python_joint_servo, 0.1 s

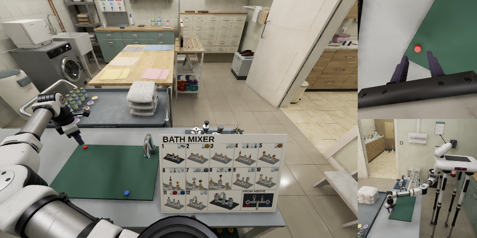R joints -75 94 93 57 85 89 65, 697 484 937, 0 0 -100, -73 -68 0, 41. Torso joints 662. Base. Camera 254 0 1461, 75 0 -66, 0 -100 0
arm.servo_j([-1.314, 1.632, 1.625, 1.000, 1.491, 1.558, 1.138])
arm.gripper.move(0.041)
torso.move(0.662)
base.move(0.000, 0.000, 0.000)

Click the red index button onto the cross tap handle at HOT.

arm.servo_j([-1.315, 1.594, 1.646, 1.003, 1.511, 1.519, 1.136])
arm.gripper.move(0.036)
